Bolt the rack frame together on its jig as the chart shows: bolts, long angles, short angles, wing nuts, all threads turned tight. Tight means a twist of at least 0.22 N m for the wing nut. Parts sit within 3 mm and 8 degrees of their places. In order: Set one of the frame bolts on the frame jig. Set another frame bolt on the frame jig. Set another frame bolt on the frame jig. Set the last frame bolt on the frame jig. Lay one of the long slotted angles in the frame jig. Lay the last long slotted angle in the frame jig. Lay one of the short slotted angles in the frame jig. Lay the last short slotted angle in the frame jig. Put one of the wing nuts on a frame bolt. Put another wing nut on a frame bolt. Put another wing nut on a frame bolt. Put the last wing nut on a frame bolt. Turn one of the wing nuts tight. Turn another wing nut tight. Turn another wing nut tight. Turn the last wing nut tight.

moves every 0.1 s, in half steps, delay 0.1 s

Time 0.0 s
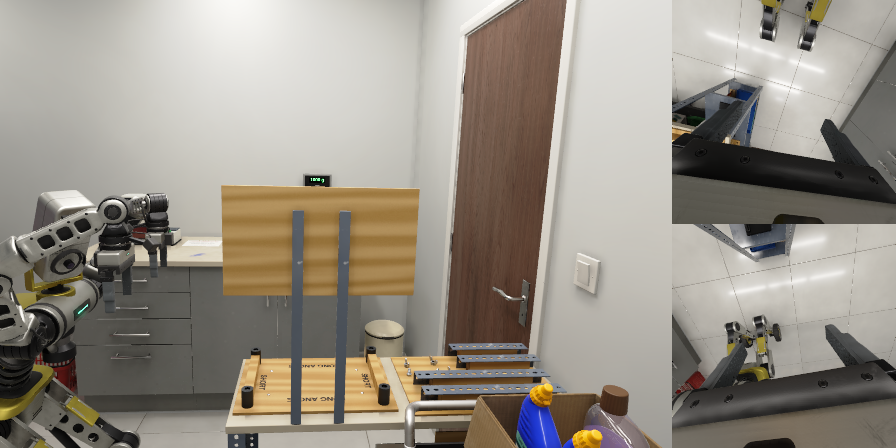C510 R375593499500600500515500401110e315573478 L361602592500600500486500599110e315565645

hold
E500493
E516490
E545491
E579495
E610498
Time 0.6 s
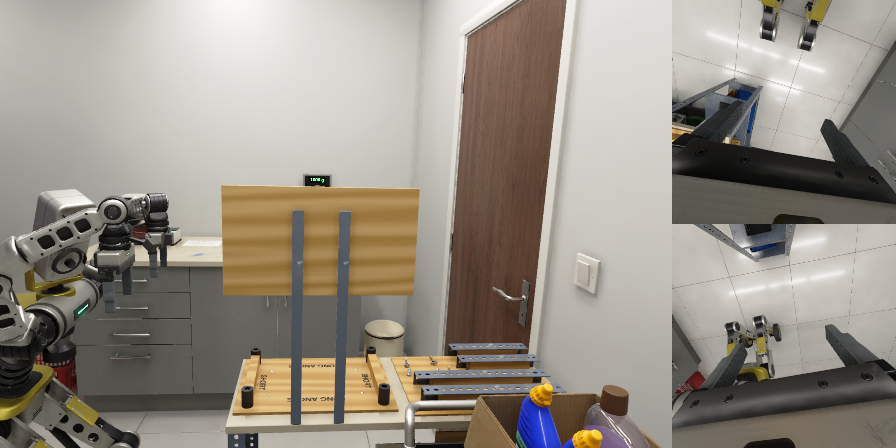C510 R375593499500600500515500401110e315573478 L361602592500600500486500599110e315565645

E635500
E652500
E661500
E656506
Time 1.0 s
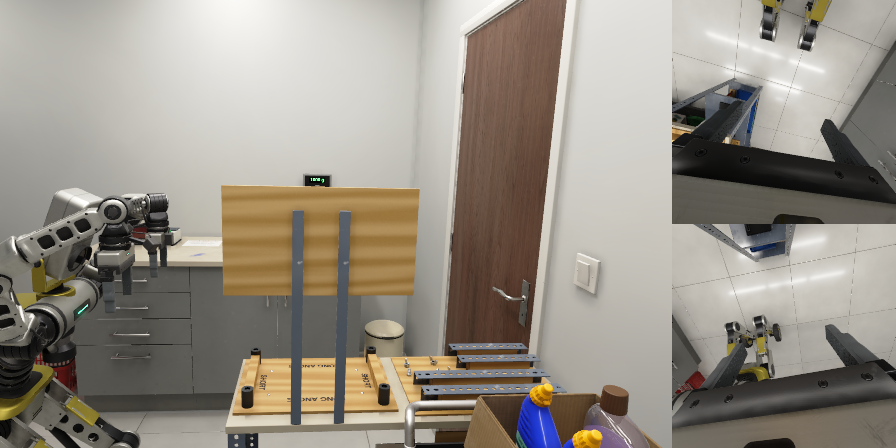C510 R375593499500600500515500401110e315573478 L361602592500600500486500599110e315565645

E605551
E555586
E519600
E505585
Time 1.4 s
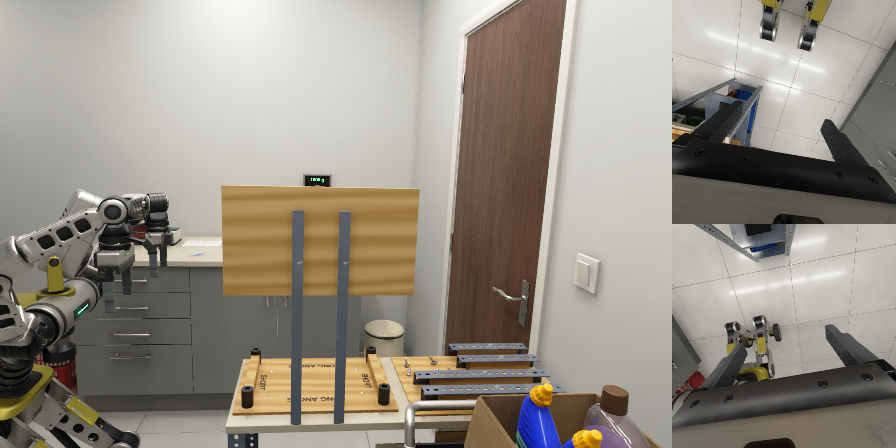C510 R375593499500600500515500401110e315573478 L361602592500600500486500599110e315565645

E501556
hold
hold
hold
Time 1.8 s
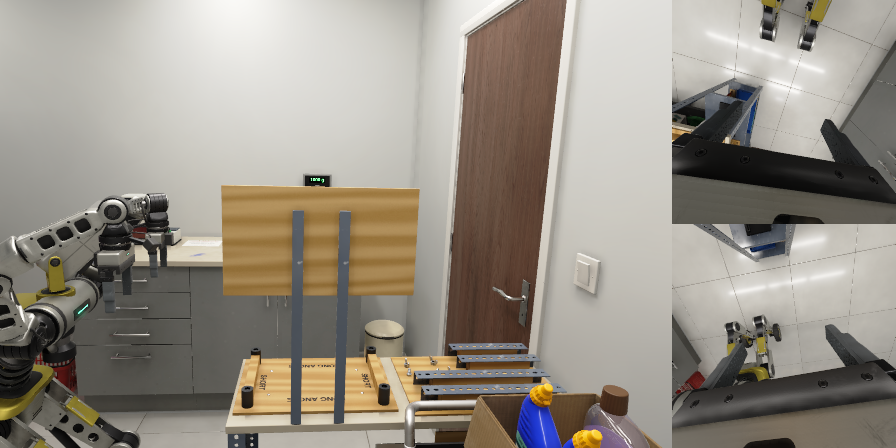C510 R375593499500600500515500401110e315573478 L361602592500600500486500599110e315565645

hold
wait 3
R500498500 L500498500
R500490500e500490500 L500490500e500490500
R500478500e500478500 L500478500e500476500
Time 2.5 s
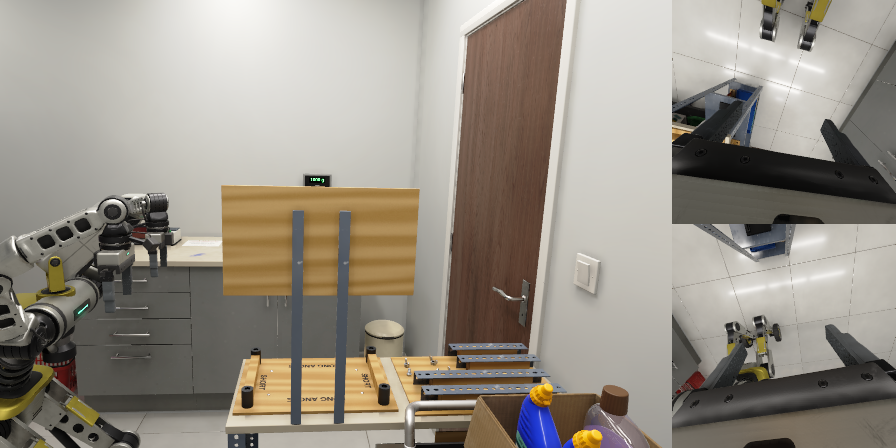C510 R375593499500600500515500401110e315572479 L361602592500600500486500599110e315565645

R500468500e500466500 L500468500e500466500
R500460500e500460500 L500460500e500462500
R500452500e502456504 L500452500e501458498
R500450500e502456504 L500450500e500458497
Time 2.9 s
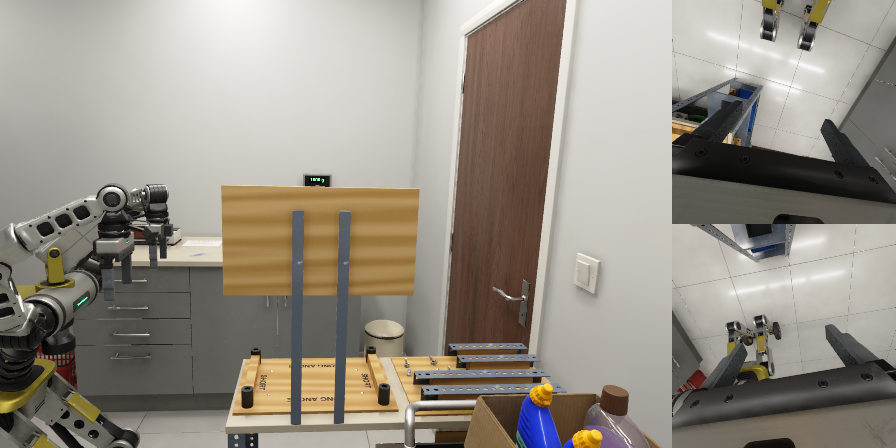C510 R375585499500600500515500401110e315566479 L361594592500600500486500599110e315558645

R500454500e502458504 L500454500e500458497
R500460500e500460500 L500460500e500460500
R500462500e500460500 L500462500e502460501
R500460500e500460500 L500460500e500460500
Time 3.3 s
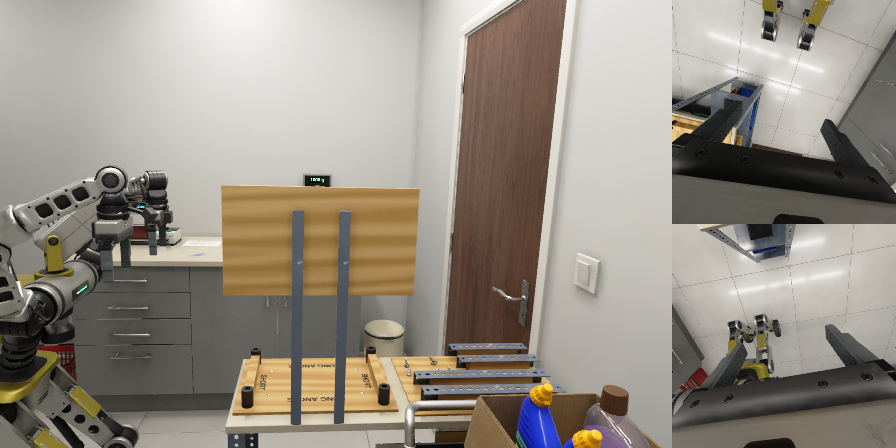C510 R375575499500600500515500401110e315556480 L361584592500600500486500599110e315549645

R500462500e500460500 L500462500e500460500
R500460500e500460500 L500460500e500460500
R500462500e501460498 L500462500e502460501
R500460500e501460498 L500460500e500460500
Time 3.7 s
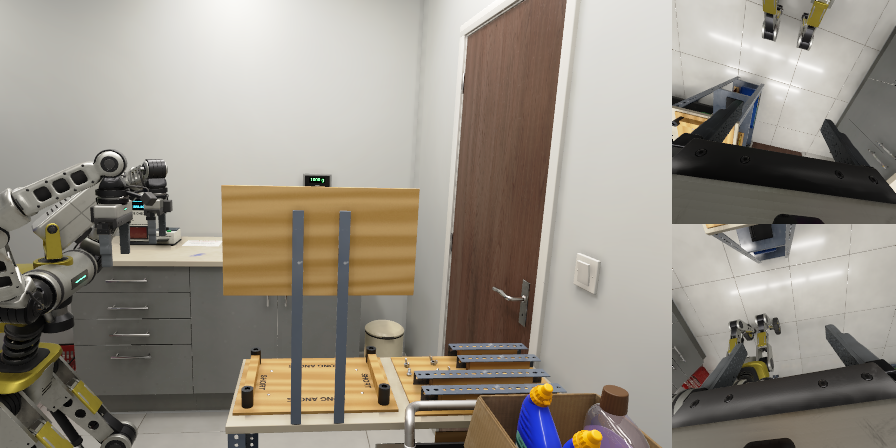C510 R375566499500600500515500401110e315548480 L361575592500600500486500599110e315540645

R500458500e500460500 L500458500e500460500
R500460500e500460500 L500460500e500460500
R500462500e500460500 L500462500e500460500
R500462500e498460499 L500462500e500460500
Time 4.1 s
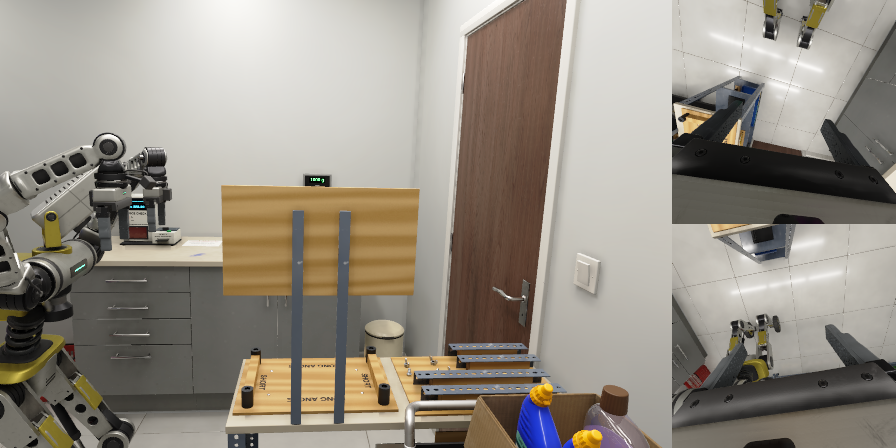C510 R375557499500600500515500401110e315539479 L361566592500600500486500599110e315531645

R500460500e500460500 L500460500e500460500
R500460500e500460500 L500460500e500460500
R500460500e500460500 L500460500e500460500
R500460500e500460500 L500460500e500460500
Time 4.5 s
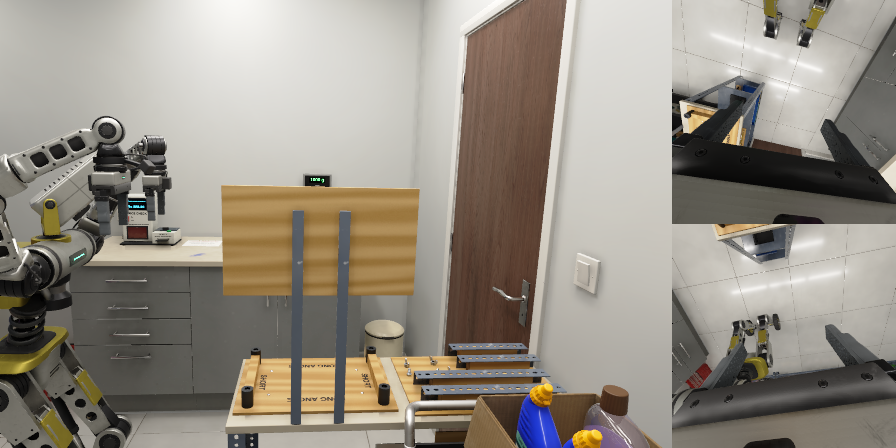C510 R375549499500600500515500401110e315530479 L361557592500600500486500599110e315523645

R500462500e500460497 L500462500e500460500
R500470500e499462494 L500470500e500460503
R500480500e498472493 L500480500e499468504
R500490500e500486497 L500490500e500484503
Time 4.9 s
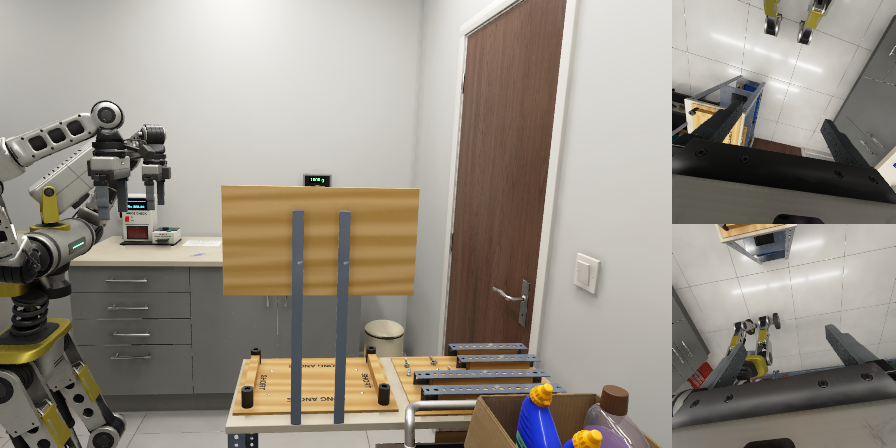C510 R375541499500600500515500401110e315521479 L361550592500600500486500599110e315514645

hold
hold
B500500502
B500500510
B500500524
